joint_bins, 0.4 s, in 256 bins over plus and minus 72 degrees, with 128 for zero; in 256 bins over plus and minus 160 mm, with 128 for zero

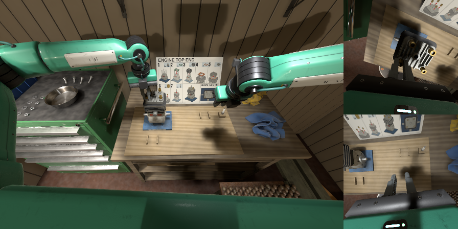R joints 128 45 -126 131 -100 60 77, 507 -181 265, 41 7 -91, 16 -99 0, 23. L joints 101 36 -98 105 -82 86 81, 564 139 244, 0 1 -100, 24 -97 0, 12. Torso joints 655. Base. Head 2 50. Camera 131 3 641, 64 3 -77, 4 -100 0

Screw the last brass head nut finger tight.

128 128 128 128 128 128 128 53 125 128 132 128 126 130 39 0 128 128 128 128 128 128
